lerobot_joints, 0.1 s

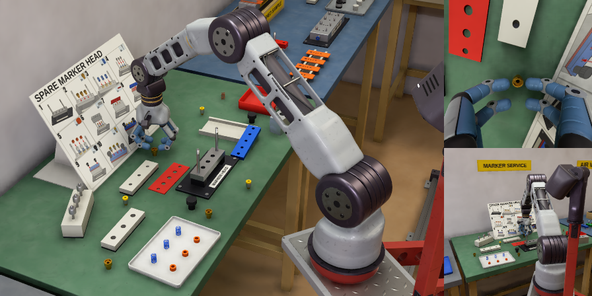R joints 67 47 81 0 53 -35, 546 -608 19, -1 1 -100, 84 -54 -1, 22, tips 18 -19 131, 18 19 131, -18 19 131, -18 -19 131. Torso joints 378. Base. Camera 1003 909 1078, -33 -76 -56, -91 41 0
{"j1.pos": 67.4, "j2.pos": 46.9, "j3.pos": 80.6, "j4.pos": -0.3, "j5.pos": 52.9, "j6.pos": -34.5, "grip.pos": 18, "thumb_x.pos": 18.4, "thumb_y.pos": -19.4, "thumb_z.pos": 130.7, "index_x.pos": 18.4, "index_y.pos": 19.0, "index_z.pos": 130.6, "middle_x.pos": -18.4, "middle_y.pos": 19.0, "middle_z.pos": 130.6, "ring_x.pos": -18.4, "ring_y.pos": -19.0, "ring_z.pos": 130.6, "t1.pos": 377.5, "forward.pos": 0.0, "left.pos": 0.0, "turn_left.pos": 0.0}

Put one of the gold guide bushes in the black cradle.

{"j1.pos": 67.4, "j2.pos": 47.7, "j3.pos": 80.9, "j4.pos": -0.3, "j5.pos": 51.7, "j6.pos": -34.5, "grip.pos": 18, "thumb_x.pos": 18.4, "thumb_y.pos": -19.9, "thumb_z.pos": 130.8, "index_x.pos": 18.4, "index_y.pos": 19.3, "index_z.pos": 130.7, "middle_x.pos": -18.4, "middle_y.pos": 19.3, "middle_z.pos": 130.7, "ring_x.pos": -18.4, "ring_y.pos": -19.3, "ring_z.pos": 130.7, "t1.pos": 377.6, "forward.pos": -0.1, "left.pos": 0.1, "turn_left.pos": 0.0}
